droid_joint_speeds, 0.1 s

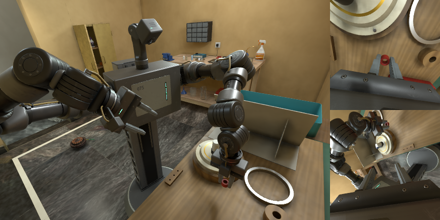R joints 117 58 -78 123 -59 42 4, 410 -180 375, 0 71 -71, 0 -71 -71, 56. L joints 109 -3 -121 77 -63 26 98, 567 29 101, -1 1 -100, 96 29 -1, 24. Torso joints 690. Base. Camera 787 -345 634, -75 46 -48, 56 83 -7

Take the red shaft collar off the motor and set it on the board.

[0.00, 0.02, 0.00, 0.01, 0.00, 0.01, -0.01, 0.49, -0.34, -0.09, -0.09, -0.21, 0.10, -0.21, -0.06, 1.00, 0.001, 0.000, 0.000, 0.00]
